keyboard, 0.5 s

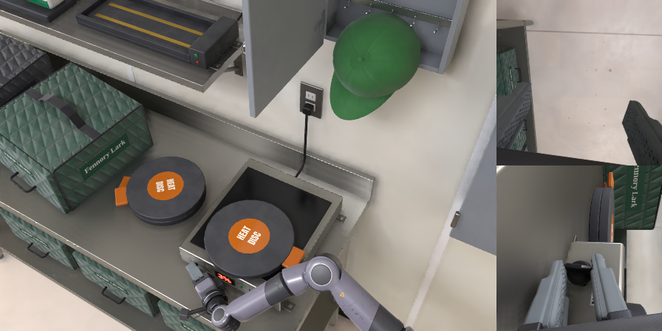R -231 1363 779, -49 26 83, -23 -96 16, 26. L -249 1074 283, 0 100 0, -64 0 -77, 94. Camera 2297, -4 76 65, 100 5 0

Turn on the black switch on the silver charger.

R> w1 z15
